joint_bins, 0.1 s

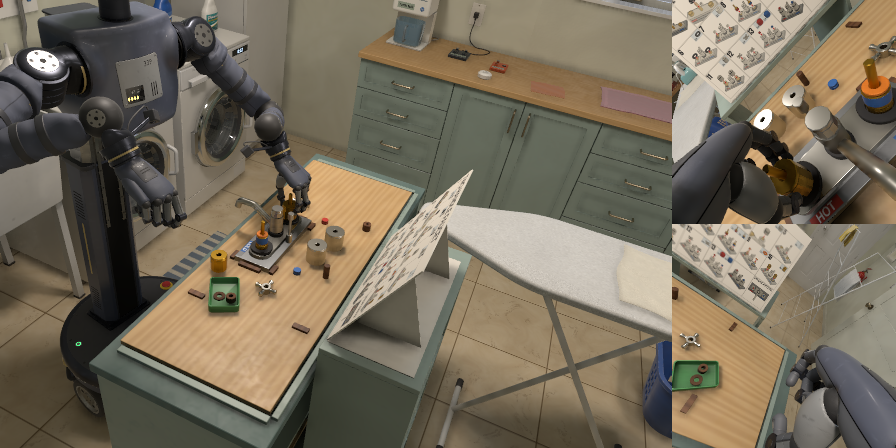R joints 63 68 -47 121 -115 83 -139, 507 -294 1124, 0 0 -100, 100 9 0, 21, tips 16 22 107, 17 71 108, 6 44 74, -10 40 66, -22 38 59. L joints 28 36 -41 121 20 -88 47, 495 158 934, 0 1 -100, -100 4 0, 33, tips 15 -23 124, 24 -71 125, 6 -70 125, -10 -40 63, -21 -40 57. Torso joints 762. Base. Camera 1193 -858 1774, -39 72 -58, 83 55 12

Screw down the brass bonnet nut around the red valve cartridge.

128 129 128 128 128 128 128 55 128 128 128 128 128 128 128 128 128 128 128 128 128 128 128 132 138 127 122 157 149 89 48 128 128 128 128 128 128 128 128 128 128 128 127 128 128 127 128 128 128 128
